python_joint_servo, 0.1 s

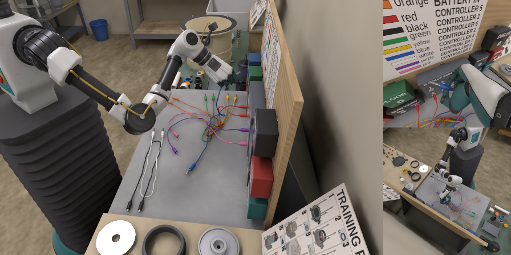R joints 18 45 107 4 -101 114, 477 -546 1065, 58 -9 -81, -24 -97 -7, 2, tips 19 33 107, 19 55 108, 6 45 62, -10 43 55, -22 42 50. Torso joints 379. Base. Camera -295 -1003 1583, 58 50 -64, 62 -78 -5
arm.servo_j([0.322, 0.783, 1.862, 0.066, -1.759, 1.988])
arm.gripper.move(0.002)
arm.move_thumb(0.019, 0.033, 0.107)
arm.move_index(0.019, 0.055, 0.108)
arm.move_middle(0.006, 0.045, 0.062)
arm.move_ring(-0.010, 0.043, 0.055)
arm.move_little(-0.022, 0.042, 0.050)
torso.move(0.379)
base.move(0.000, 0.000, 0.000)

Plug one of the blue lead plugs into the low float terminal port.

arm.servo_j([0.069, 0.982, 1.932, 0.194, -1.753, 2.267])
arm.gripper.move(0.000)
arm.move_thumb(0.020, 0.052, 0.095)
arm.move_index(0.024, 0.034, 0.093)
arm.move_ring(-0.010, 0.044, 0.055)
